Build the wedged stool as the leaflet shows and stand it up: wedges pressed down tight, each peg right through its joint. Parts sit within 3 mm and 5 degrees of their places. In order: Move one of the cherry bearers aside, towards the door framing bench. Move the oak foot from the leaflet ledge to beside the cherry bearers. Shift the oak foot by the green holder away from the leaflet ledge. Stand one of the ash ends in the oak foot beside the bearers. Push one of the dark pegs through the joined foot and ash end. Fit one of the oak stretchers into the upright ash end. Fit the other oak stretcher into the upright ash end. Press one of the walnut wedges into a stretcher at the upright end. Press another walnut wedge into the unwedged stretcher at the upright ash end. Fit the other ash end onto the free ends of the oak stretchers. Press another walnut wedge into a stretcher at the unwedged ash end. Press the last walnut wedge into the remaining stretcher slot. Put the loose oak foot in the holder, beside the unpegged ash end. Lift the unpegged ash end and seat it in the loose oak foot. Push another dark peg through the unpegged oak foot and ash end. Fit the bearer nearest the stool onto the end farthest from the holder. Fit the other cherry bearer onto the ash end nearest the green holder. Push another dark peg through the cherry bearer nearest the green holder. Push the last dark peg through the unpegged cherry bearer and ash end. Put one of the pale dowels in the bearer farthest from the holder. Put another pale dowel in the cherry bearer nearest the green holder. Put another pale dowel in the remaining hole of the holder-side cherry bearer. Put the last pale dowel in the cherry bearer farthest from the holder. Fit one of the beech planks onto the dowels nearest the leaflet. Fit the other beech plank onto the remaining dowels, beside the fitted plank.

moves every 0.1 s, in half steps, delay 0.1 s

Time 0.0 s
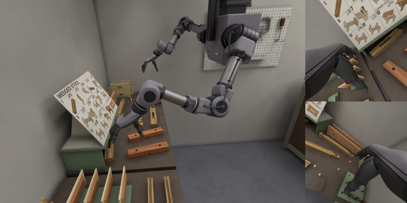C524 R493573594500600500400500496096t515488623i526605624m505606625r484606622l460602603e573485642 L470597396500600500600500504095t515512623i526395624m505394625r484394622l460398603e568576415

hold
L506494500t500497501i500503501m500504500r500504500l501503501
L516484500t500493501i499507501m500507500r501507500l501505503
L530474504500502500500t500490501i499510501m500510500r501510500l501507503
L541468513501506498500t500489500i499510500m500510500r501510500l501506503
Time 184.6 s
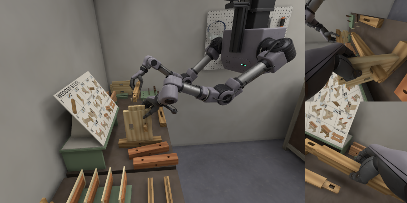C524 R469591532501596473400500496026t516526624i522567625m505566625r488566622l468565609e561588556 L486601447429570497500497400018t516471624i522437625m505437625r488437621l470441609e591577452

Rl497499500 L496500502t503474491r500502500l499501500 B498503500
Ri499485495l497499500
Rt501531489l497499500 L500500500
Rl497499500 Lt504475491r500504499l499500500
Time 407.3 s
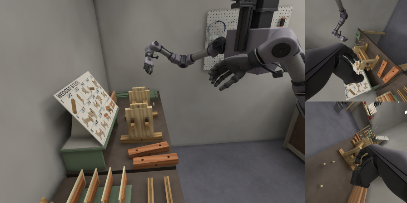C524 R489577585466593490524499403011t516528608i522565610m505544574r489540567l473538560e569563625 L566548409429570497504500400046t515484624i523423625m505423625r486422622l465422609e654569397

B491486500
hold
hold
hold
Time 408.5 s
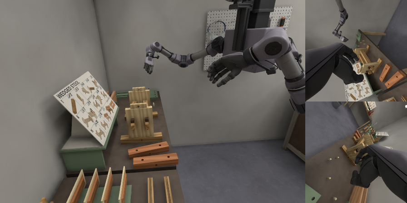C524 R486581592465594497513502401011t516528608i522565610m505544574r489540567l473538560e570566627 L567548414429570497504500400046t515484624i523423625m505423625r486422622l465422609e655569401

R468534507508536506500
R470532508508536506500
R470530508508536509500
R472528508507536511500
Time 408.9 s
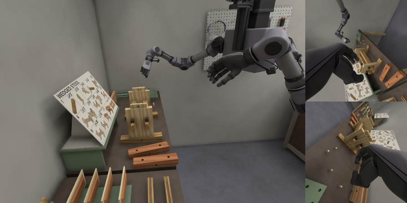C524 R479588594463592512486507401011t516528608i522565610m505544574r489540567l473538560e571572623 L567548414429570497504500400046t515484624i523423625m505423625r486422622l465422609e655569401

R474524509507536514500
R475520508504536517500
R476516506503534518500
R479514506505532519500
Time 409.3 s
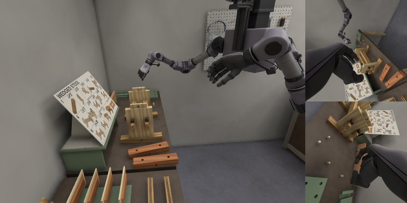C524 R473593596459587526459508409011t516528608i522565610m505544574r489540567l473538560e574579620 L567548414429570497504500400046t515484624i523423625m505423625r486422622l465422609e655569401

R482508506503532521500
R483504504501530524500
R487500503501528527500
R491498498501528527500
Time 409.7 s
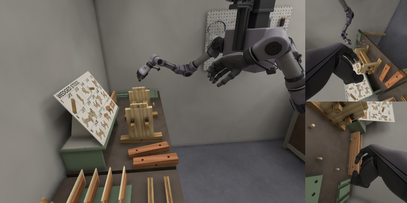C524 R469594598453580537438501421011t516528608i522565610m505544574r489540567l473538560e578586615 L567548414429570497504500400046t515484624i523423625m505423625r486422622l465422609e655569401

R494492495500526528500
R498488493500522531500
R504488493500520531500
R510498501500520528500
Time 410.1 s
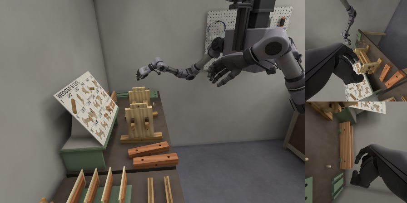C524 R468591597445569546426485434011t516528608i522565610m505544574r489540567l473538560e584593610 L567548414429570497504500400046t515484624i523423625m505423625r486422622l465422609e655569401

R513516516501522524500
R519542539504524517500
R526564556507526511500
R534578562508524509500
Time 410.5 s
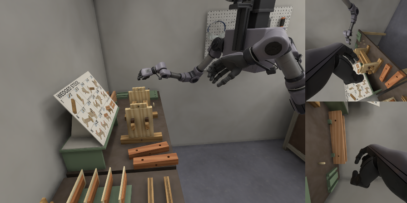C524 R472597603444560557419474447011t516528608i522565610m505544574r489540567l473538560e593598611 L567547414429570497504500400046t515484624i523423625m505423625r486422622l465422609e655569401

R538582561509520511500
R543584554511516509500
R547588547512510507500
R547586537512502505500
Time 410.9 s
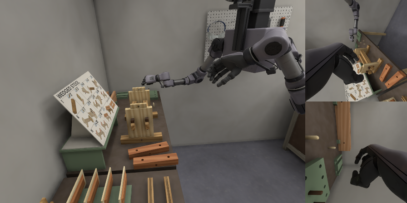C524 R481614616448552568414472457011t516528608i522565610m505544574r489540567l473538560e605600617 L567548414429570497504500400046t515484624i523423625m505423625r486422622l465422609e655569401

R547578529510498503500
R536558520507498501500
R524540512504498498500
R510518503
